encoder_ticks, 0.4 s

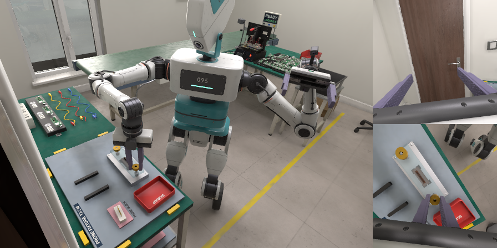R joints 91 33 -83 85 -90 98 -140, 517 -170 81, 0 0 -100, -21 98 0, 27. L joints 19 54 60 144 -96 90 22, 371 363 405, 98 -20 -7, -19 -98 2, 128. Torso joints 267. Base. Camera 1069 112 716, -80 -15 -58, -23 97 7
3083,2422,1107,3019,1026,3164,459,27,2260,2668,2728,3684,953,3069,2294,128,267,0,0,2048

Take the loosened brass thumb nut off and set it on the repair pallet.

3096,2386,1107,2868,1016,3170,673,17,2260,2668,2729,3684,953,3070,2294,128,267,0,0,2048
